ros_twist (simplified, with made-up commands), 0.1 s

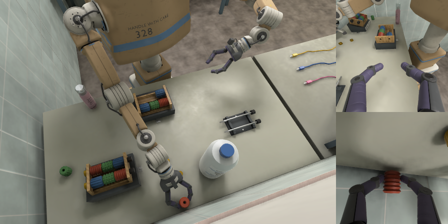R 717 -271 28, 76 2 -64, -3 100 0, 34, tips 0 -25 146, 0 26 146. L 309 168 160, -21 -81 -54, -97 25 0, 40, tips 0 29 146, 0 -28 147. Base. Camera 702 -334 882, -37 24 -90, 55 84 0

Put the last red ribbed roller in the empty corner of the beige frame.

right_twist: {linear: {x: -0.046, y: 0.024, z: 0.152}, angular: {x: 0.09, y: -0.21, z: 0.59}}
right_gripper: {position: 0.019}
right_thumb: {thumb_x: 0.000, thumb_y: 0.000, thumb_z: 0.000}
right_index: {index_x: 0.000, index_y: 0.000, index_z: 0.000}
left_twist: {linear: {x: 0.000, y: 0.000, z: 0.000}, angular: {x: 0.00, y: 0.00, z: 0.00}}
left_gripper: {position: 0.041}
left_thumb: {thumb_x: 0.000, thumb_y: 0.000, thumb_z: 0.000}
left_index: {index_x: 0.000, index_y: 0.000, index_z: 0.000}
cmd_vel: {linear: {x: 0.000, y: 0.000}, angular: {z: 0.00}}
